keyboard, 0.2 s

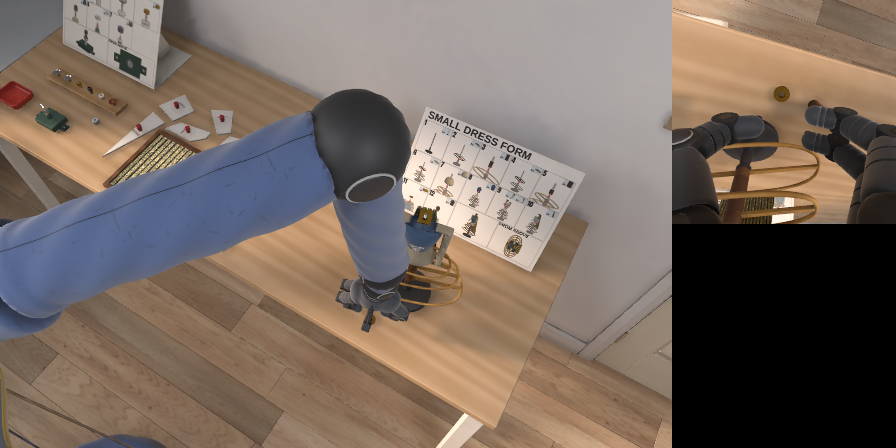R 86 1232 529, 0 98 19, -93 -7 35, 40, tips 0 -32 158, 15 30 160, -15 31 160. Base. Camera 2087, 0 85 53, 100 0 0

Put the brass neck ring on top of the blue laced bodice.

> f14 w2 k4 q7 l1
